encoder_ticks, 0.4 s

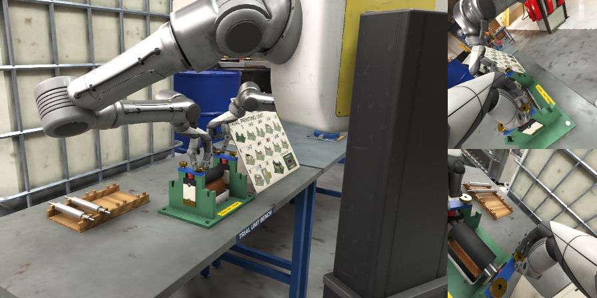R joints 47 27 -57 93 42 -59 20, 671 -5 179, 0 0 -100, 69 72 0, 17, tips 16 33 134, 27 66 135, 7 65 135, -11 43 68. L joints 36 56 -62 125 50 -49 10, 511 134 178, 1 0 -100, -44 90 0, 16, tips 16 -33 134, 27 -65 135, 9 -66 135, -11 -43 67. Torso joints 876. Base. Camera -534 568 539, 87 -43 -26, -44 -90 2
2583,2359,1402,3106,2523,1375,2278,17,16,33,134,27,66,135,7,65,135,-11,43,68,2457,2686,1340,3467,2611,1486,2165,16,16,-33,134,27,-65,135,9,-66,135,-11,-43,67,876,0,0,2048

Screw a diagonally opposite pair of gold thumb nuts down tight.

2519,2236,1443,3093,2183,1137,2712,0,22,76,113,22,45,127,5,46,125,-11,44,63,2640,2681,1260,3342,3115,1448,1519,0,22,-77,113,22,-45,126,6,-46,125,-11,-44,63,875,0,0,2048
